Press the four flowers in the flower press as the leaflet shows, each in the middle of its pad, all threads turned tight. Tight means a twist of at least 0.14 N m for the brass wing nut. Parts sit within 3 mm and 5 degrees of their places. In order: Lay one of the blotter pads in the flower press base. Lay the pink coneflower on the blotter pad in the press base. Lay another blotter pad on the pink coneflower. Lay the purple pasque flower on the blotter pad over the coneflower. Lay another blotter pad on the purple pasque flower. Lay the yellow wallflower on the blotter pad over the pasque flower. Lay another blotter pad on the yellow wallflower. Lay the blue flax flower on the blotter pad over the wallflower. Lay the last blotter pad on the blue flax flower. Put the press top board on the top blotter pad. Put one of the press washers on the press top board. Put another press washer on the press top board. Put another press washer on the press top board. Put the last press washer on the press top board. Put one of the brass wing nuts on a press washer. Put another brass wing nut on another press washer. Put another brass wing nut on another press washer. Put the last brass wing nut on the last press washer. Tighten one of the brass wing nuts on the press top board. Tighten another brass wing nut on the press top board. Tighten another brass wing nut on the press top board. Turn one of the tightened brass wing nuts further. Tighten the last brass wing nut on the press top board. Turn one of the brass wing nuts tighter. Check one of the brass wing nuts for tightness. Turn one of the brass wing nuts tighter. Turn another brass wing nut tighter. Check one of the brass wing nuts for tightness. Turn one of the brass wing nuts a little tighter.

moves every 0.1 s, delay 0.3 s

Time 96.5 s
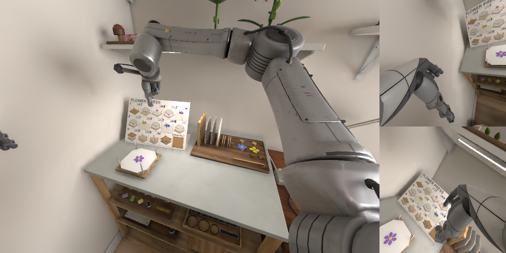C530 R460550389491598515487484598037t513514627i516588628m506547580r489543571e555505340 L373564312500600500545500411104t509510633i525388635m506387635r489387631e354523208 E473530

R522504504501489498500
R513506502501493498500
R505504500500497499500
hold
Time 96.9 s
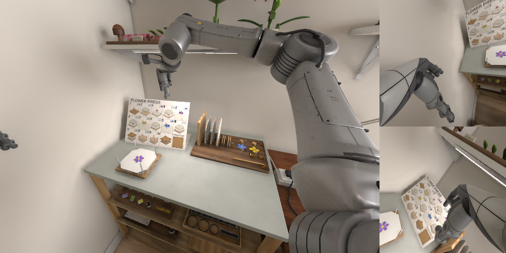C530 R473544393491598515462482591037t513514627i516588628m506547580r489543571e572508339 L372564312500600500545500411104t509510633i525388635m506387635r489387631e354523208 E473530

hold
hold
hold
hold
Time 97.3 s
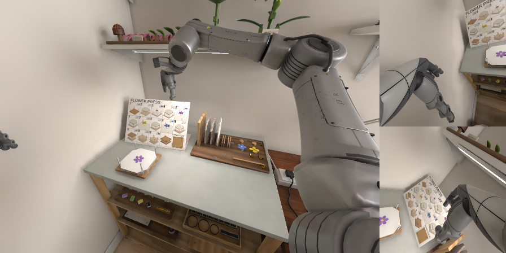C530 R477546393492598516456483588037t513514627i516588628m507547580r489543571e576510339 L372564312500600500545500411104t509510633i525388635m506387635r489387631e354523208 E473530

hold
R501500499
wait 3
R500499498
R498501497498500502500
R495504494495501506500
R491507490492503510500
R487510486489505513500e499507504
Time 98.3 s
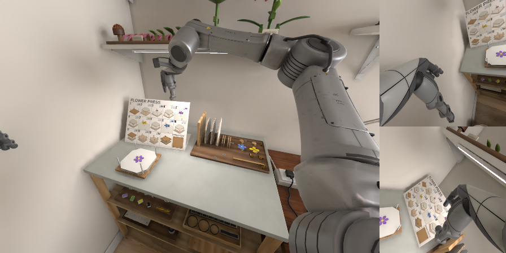C530 R476546393492598515456483588037t513514627i516588628m506547580r489543571e576510339 L373564312500600500545500411104t509510633i525388635m506387635r489387631e354523208 E473530

R483512483485507517500e499510505
R480512479480508520500e500514506
R478511477475510523500e501518508
R476510475471513525500
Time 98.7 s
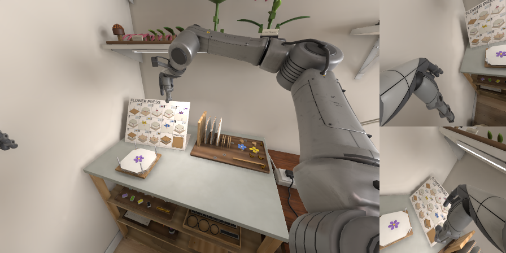C530 R472549389480598505462487591037t513514627i516588628m507547580r489543571e576512340 L373564312500600500545500411104t509510633i525388635m506387635r489387631e354523208 E473530

R476507474466516527500
R478504475461519528500
R480500477456521528500
R483497482452523528500
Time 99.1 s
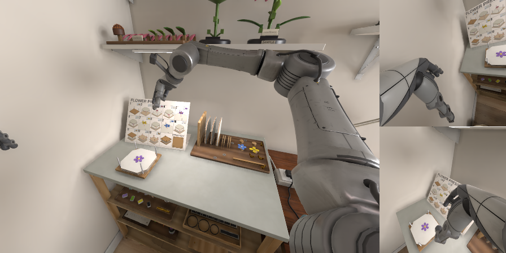C530 R461554379449584479477510597037t513514627i516588628m506547580r489543571e577518342 L373564312500600500545500411104t509510633i525388635m506387635r489387631e354523208 E473530

R487495488447525527500
R492494494443526526500
R496495501439526525500
R501498508436527523500
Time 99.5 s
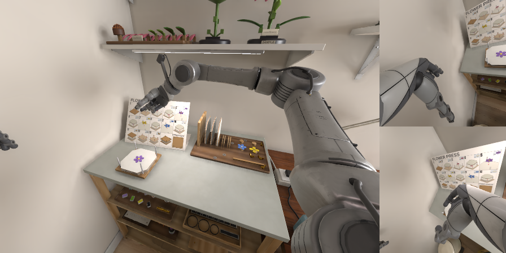C530 R450553369415536463491560579037t513514627i516588628m506547580r489543571e580528345 L373564312500600500545500411104t509510633i525388635m506387635r489387631e354523208 E473530

R507503515433527521500e511535501
R512509519432526520500e510539500
R515515522431525519500e512538499
R518521523431524518500e512534497 Le500500503
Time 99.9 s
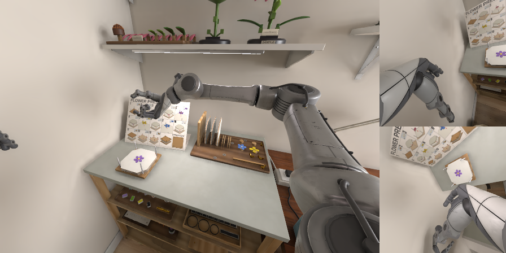C530 R447549371402481495480598510037t513514627i516588628m506547580r489543571e584540346 L373564312500600500545500411104t509510633i525388635m506387635r489387631e354523207 E473530

R520526521432523517500e512532495
R521532520434522516500e512531494
R522532518437521516500e512529493
R522535514440520515500
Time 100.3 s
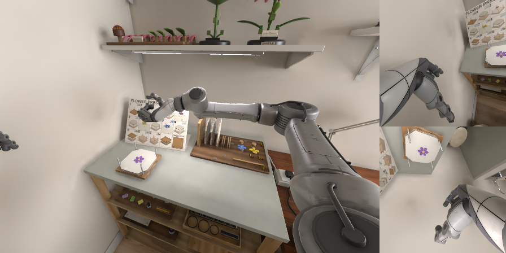C530 R453555382418481553447558438037t513514627i516588628m507547580r489543571e589553345 L373565312500600500545500411104t509510633i525388635m506387635r489387631e354523207 E473530

R522535511443520515500
R521534508447519514500
R519533505453517513500e509521492
R517530504458516512500e507518493
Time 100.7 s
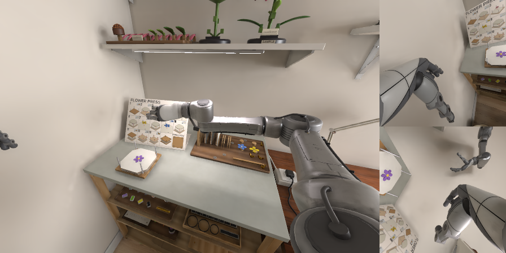C530 R463570391438529573422480441037t513514627i516588628m507547580r489543571e595563342 L373564312500600500545500411104t509510633i525388635m506387635r489387631e354522208 E473530

R515526502463514511500e507515493
R514523501469513509500
R512518500475511507500
R509514499481508505500
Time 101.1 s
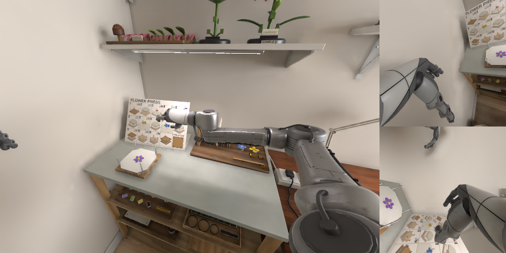C530 R471586394445564553421439492037t513514627i516588628m507547580r489543571e600571338 L372564312500600500545500411104t509510633i525388635m506387635r489387631e354522208 E473530

R506509499487506503500
R503505499493504502500
hold
hold
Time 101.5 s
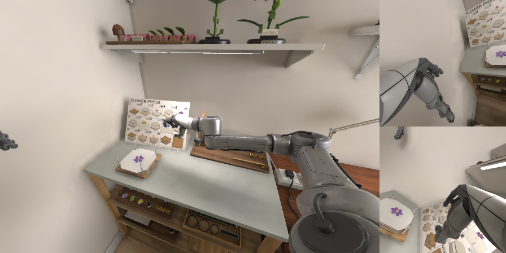C530 R476595393444575534430435530037t513514627i516588628m507547580r489543571e603576336 L372564312500600500545500411104t509510633i525388635m506387635r489387631e354522208 E473530

R501499499500500500500
hold
hold
R500499499t499498502i501504503m500500505
Rt498491506i503512507m499505524
